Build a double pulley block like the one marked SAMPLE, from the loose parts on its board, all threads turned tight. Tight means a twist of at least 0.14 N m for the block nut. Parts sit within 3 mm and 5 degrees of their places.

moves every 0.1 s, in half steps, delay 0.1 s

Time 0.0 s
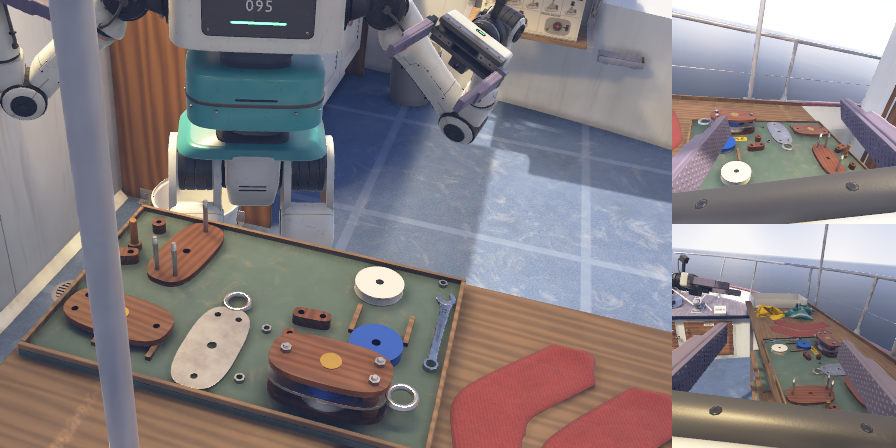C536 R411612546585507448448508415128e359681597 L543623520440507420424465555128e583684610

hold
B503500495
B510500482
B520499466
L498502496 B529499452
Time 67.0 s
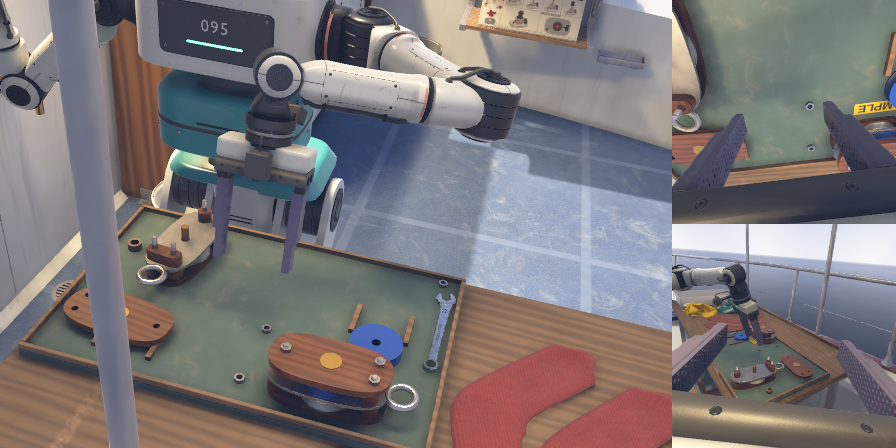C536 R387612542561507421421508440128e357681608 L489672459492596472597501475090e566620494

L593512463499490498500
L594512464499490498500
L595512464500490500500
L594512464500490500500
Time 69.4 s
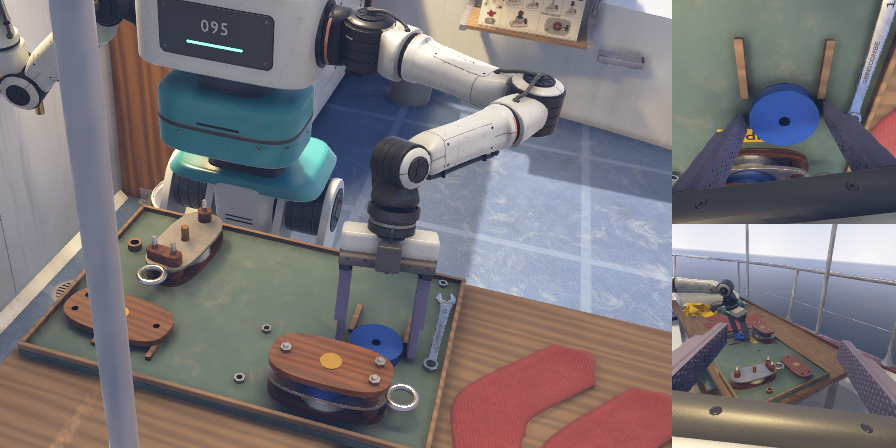C536 R387612542561507421421508440128e357681608 L528691440497596471599500489090e585626511

hold
hold
hold
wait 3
L496480502
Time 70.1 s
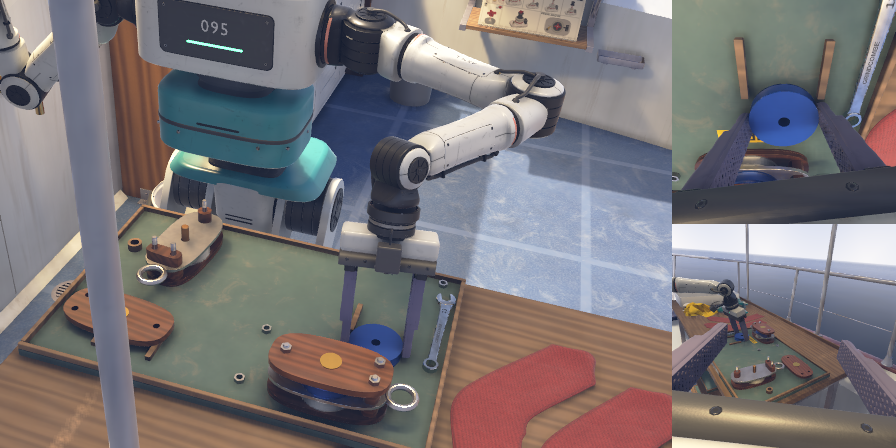C536 R387612542561507421421508440128e357681608 L528691440497596471599500489075e585626511

L488462507500504500500
L461458525500514500500
L432464544502522499500
L417470555504526498500
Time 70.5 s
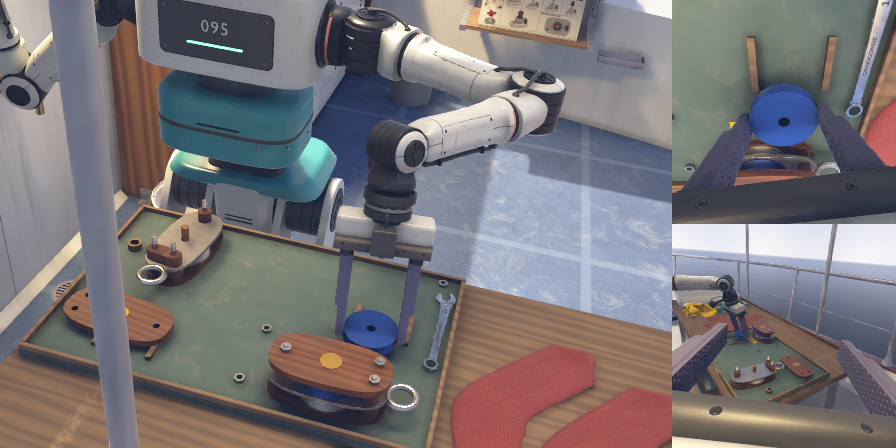C536 R387612542561507421421508440128e357681608 L522683444495596471598500482075e583625509

L410474558502528499500
L408478559502528499500
L409482561503530501500
L409482561503530501500e458488463
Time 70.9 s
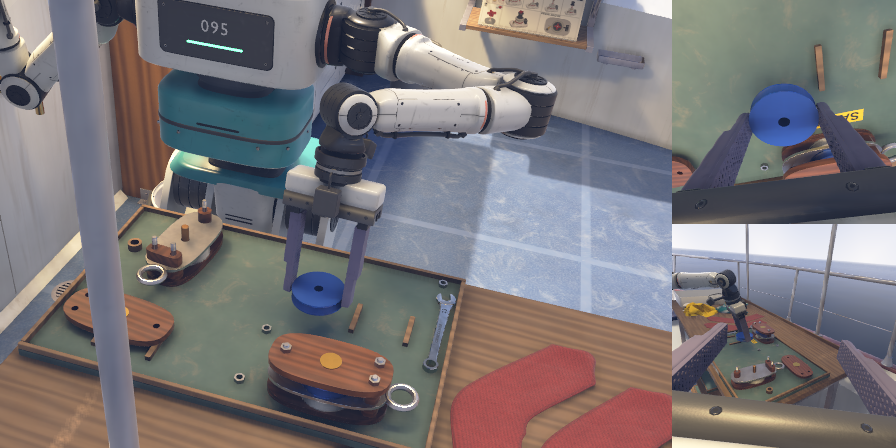C536 R387612542561507421421508440128e357681608 L502678457490596474592499462075e576624501

L409482561503528501500e450486460
L409482561501528502500e444486461
L409482561501528502500e438484461
L408482559501528502500
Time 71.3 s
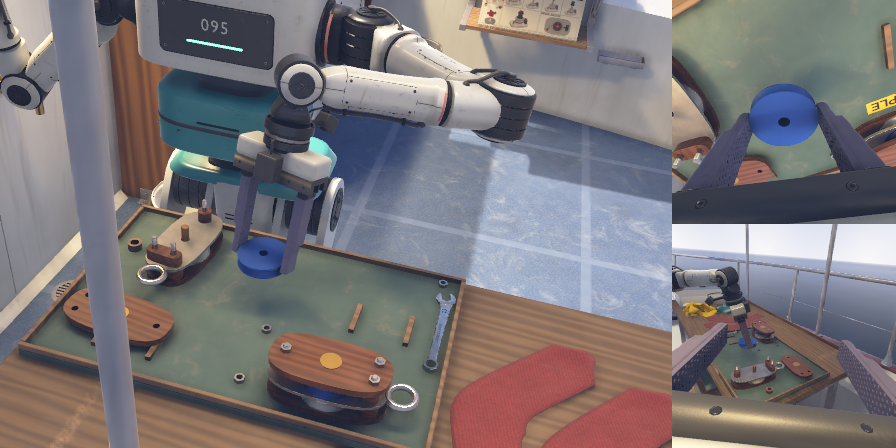C536 R387612542561507421421508440128e357681608 L481674470485596478582500442075e564620492

L408484559499528503500
L413486557499528503500
L423486550499526503500
L442490538499518503500
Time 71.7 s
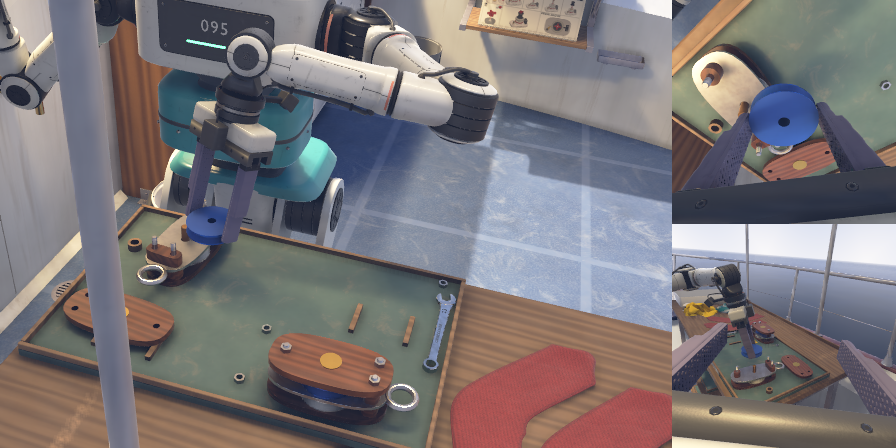C536 R387612542561507421421508440128e357681608 L462671483480596481568500426075e547617485

L461494525499512503500
L479496513
hold
hold
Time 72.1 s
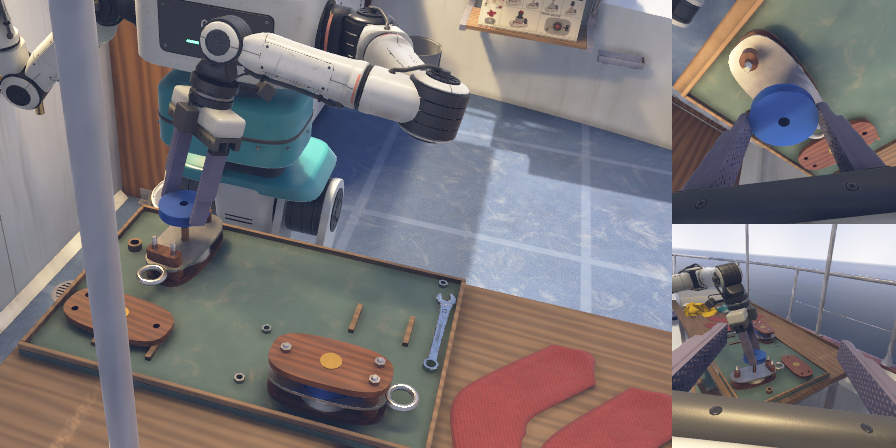C536 R387612542561507421421508440128e357681608 L454669488477596482562500421075e542617484

hold
L503510501501500497500
L503522501
L500524500499500498500
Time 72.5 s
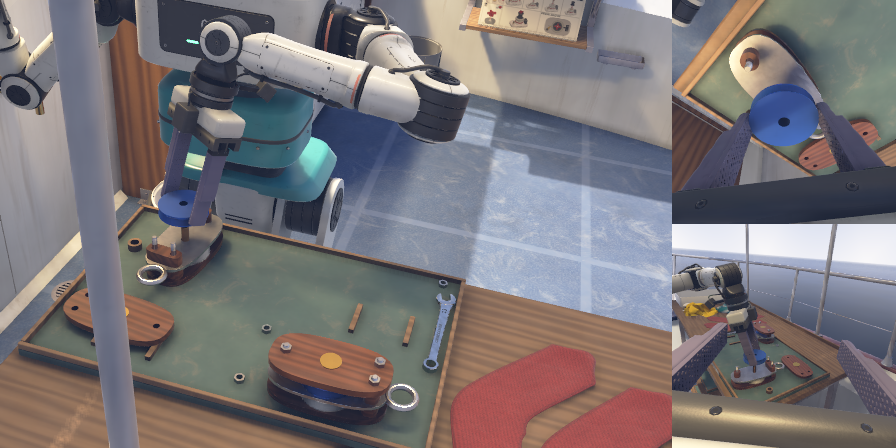C536 R387612542561507421421508440128e357681608 L455671488478596483562500421075e542618483

L500520500
L500516500
L500514500
L500512500
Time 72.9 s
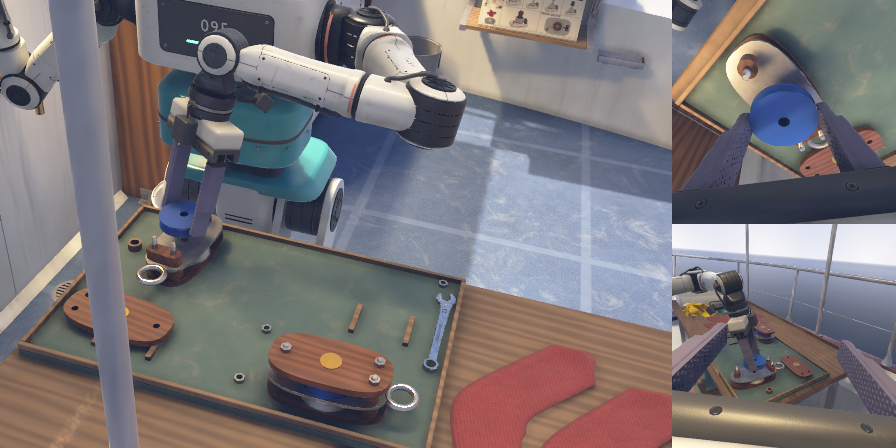C536 R387612542561507421421508440128e357681608 L454675488479596482562499421075e542620483

L500510500
L500512500
L501516502
L503516501
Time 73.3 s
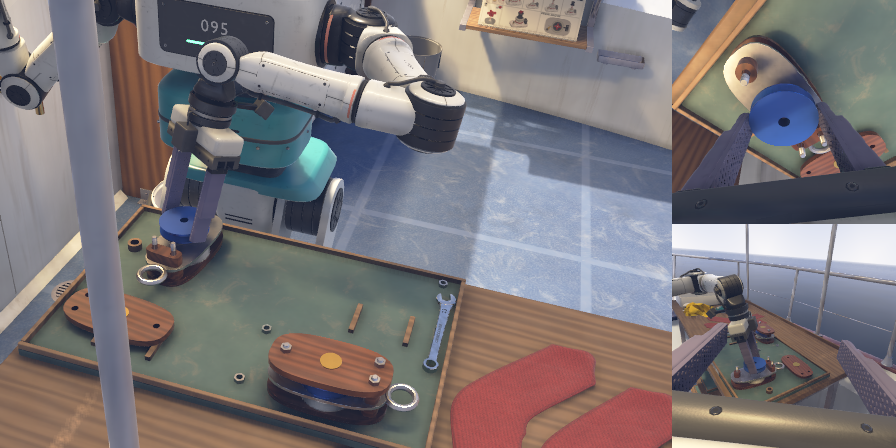C536 R387612542561507421421508440128e357681608 L454678488479596482562499421075e542622483

L502516499
L500516500
L498514501
L498508501
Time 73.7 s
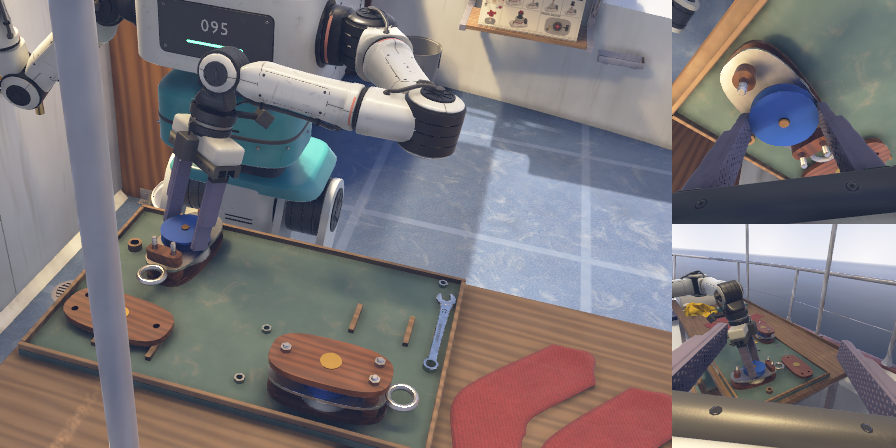C536 R387612542561507421421508440128e357681608 L455682488479596482562499421075e542623483

L500502500
hold
hold
L502502499501500497513
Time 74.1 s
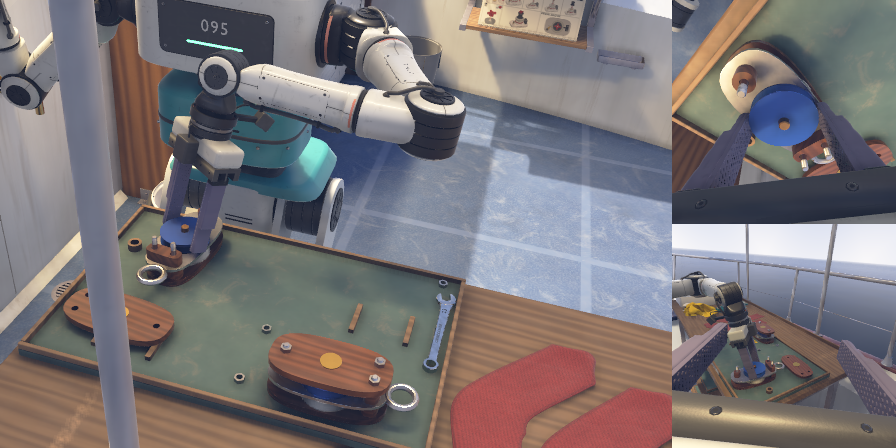C536 R387612542561507421421508440128e357681608 L454682488478596482562499421075e542624483

hold
hold
hold
hold
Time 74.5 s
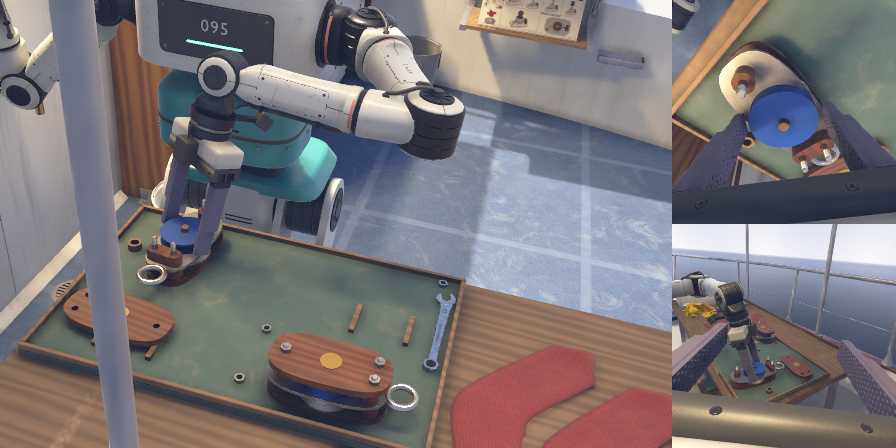C536 R387612542561507421421508440128e357681608 L455683488479596483562499421088e542624483

L498500501
L498490501
L500470500
L498460496503494503503
L495464489507480506500
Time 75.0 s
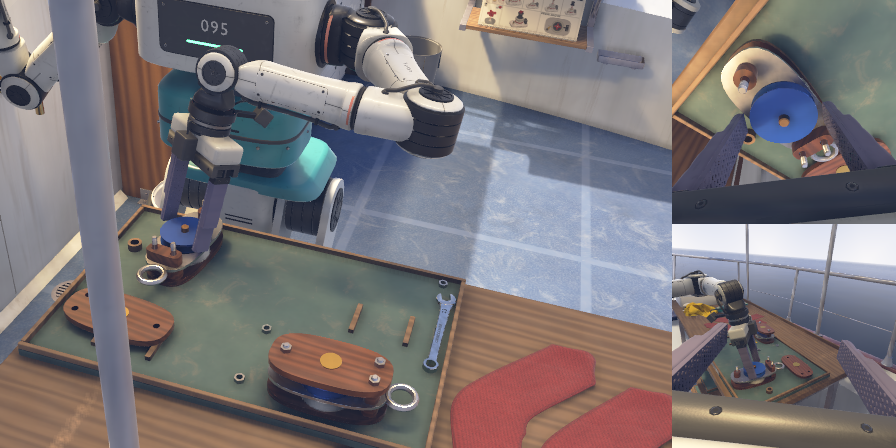C536 R387612542561507421421508440128e357681608 L454678488479596483562500422088e542621483

L495474483511470506500
L491482480514466507500
L490488476514464507500
L489490474514464507500e500494500
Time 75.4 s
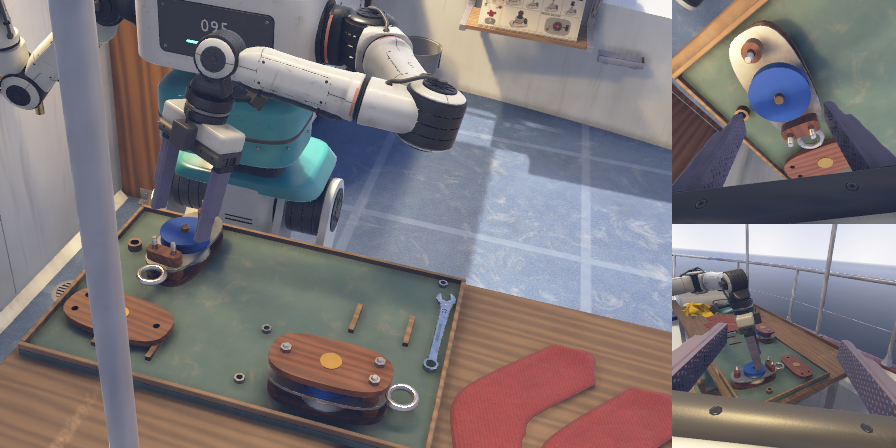C536 R387612542561507421421508440128e357681608 L453673484478597486578510438091e541620483

L491490473511466506500
L491492473511466506500
L488494472514466507500
L488494472516466506500
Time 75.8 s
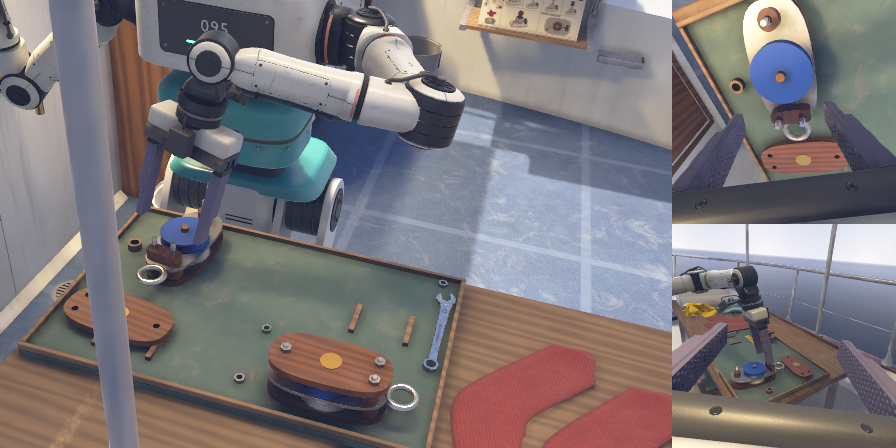C536 R387612542561507421421508440128e357681608 L451671478476597490591519463091e541620483

L489494474515466504500
L491494473512464503500
L489496474512464503500
L488496472513466505500
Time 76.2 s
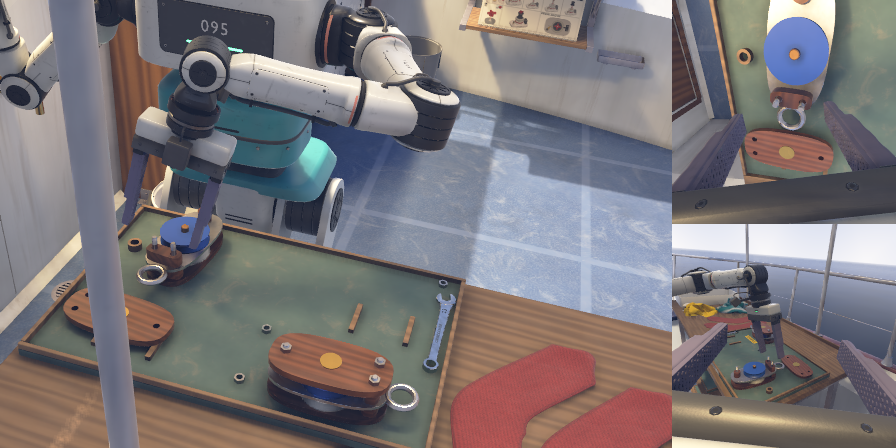C536 R387612542561507421421508440128e357681608 L448670472475597494597525492091e538620482

L488496472515466504500
L488498472514466503500
L489498474514466503500
L488498472514466503500
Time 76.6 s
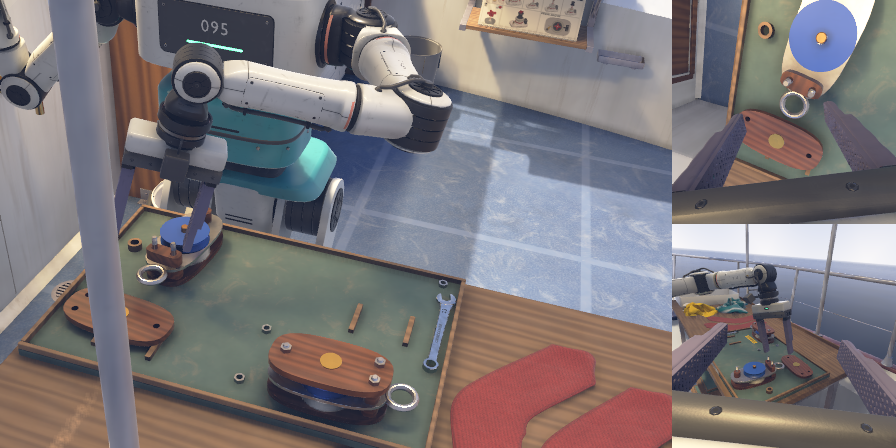C536 R387612542561507421421508440128e357681608 L446669466473596498594526520091e535621482

L488500472514466503500
L486500473514466503500
L486500473514466503500
L487502475515466500500
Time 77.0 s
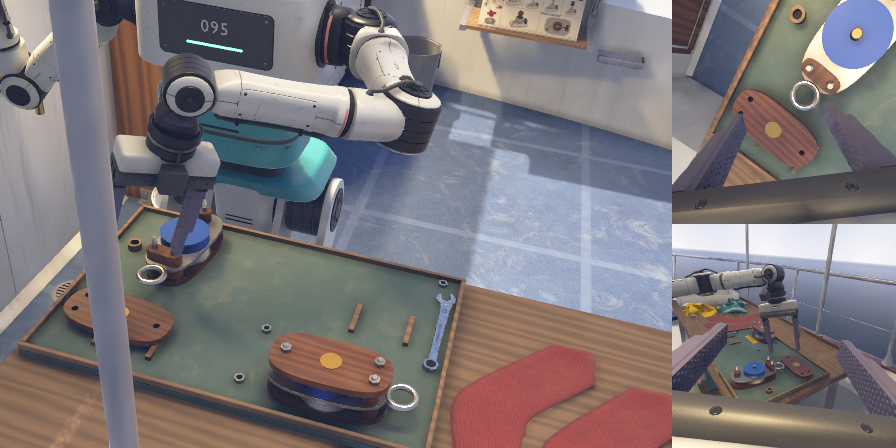C536 R387612542561507421421508440128e357681608 L443669460471596502585524547091e531621481

L487504475515466500500
L486506473515466500500
L486508473515466500500
L485508476515466500500
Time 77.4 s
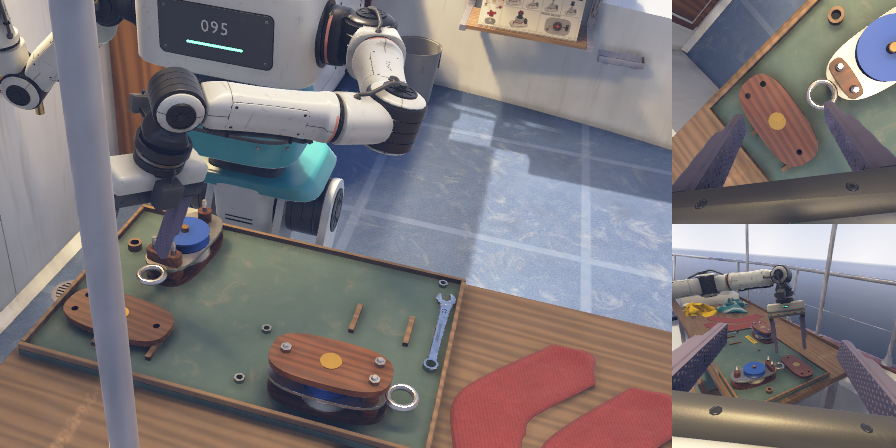C536 R387612542561507421421508440128e357681608 L440670454470595507569516571091e526622481

L486512478515466500500
L486516482514466498500
L486520487514466498500
L486522493514468498500
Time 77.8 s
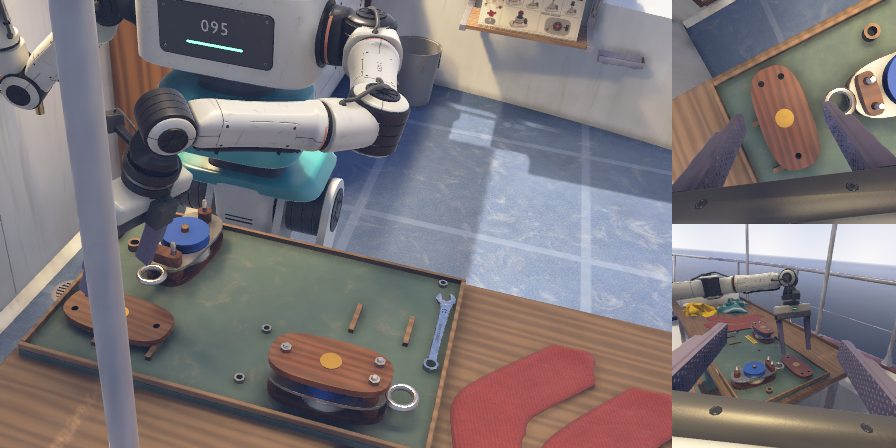C536 R387612542561507421421508440128e357681608 L437673449469595510548506588091e520623481

L490518496511476500500
hold
L500502500500498500500
hold
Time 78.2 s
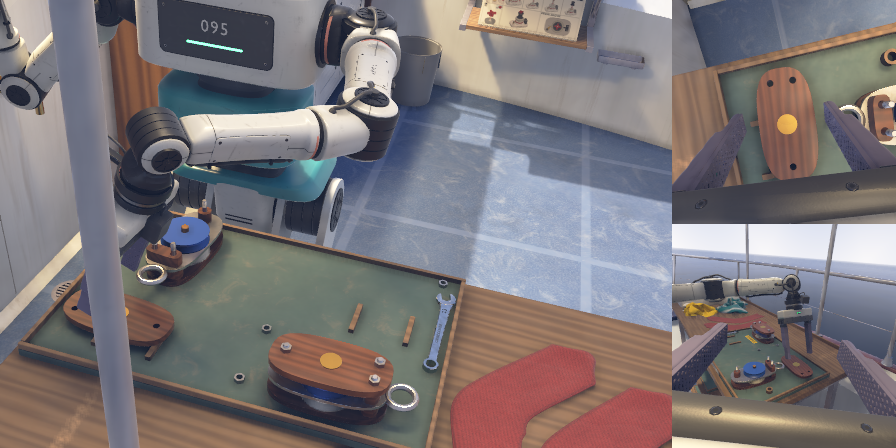C536 R387612542561507421421508440128e357681608 L435676449468594512535500594091e519624481

hold
L496518502
L489538505
L483546507
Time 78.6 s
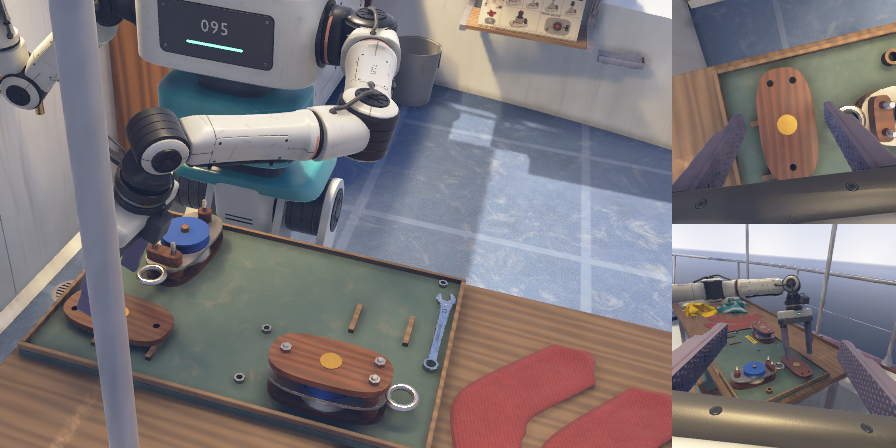C536 R387612542561507421421508440128e357681608 L435679449468594512535500594091e518626481

L483546507
L487536505
L493526503
L496512500
